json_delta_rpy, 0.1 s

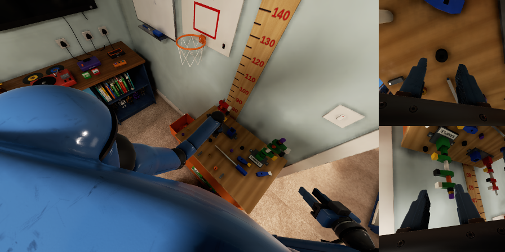R 353 -365 1028, 71 29 -64, -38 93 0, 42. L 531 89 794, 0 0 -100, 60 -80 0, 48. Base. Camera 91 33 1593, 47 25 -85, 47 -88 0

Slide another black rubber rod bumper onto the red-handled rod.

{"left": {"position": {"x": 0.0, "y": -0.1, "z": -5.8}, "rotation": {"roll": 0.0, "pitch": 0.0, "yaw": 0.2}}}
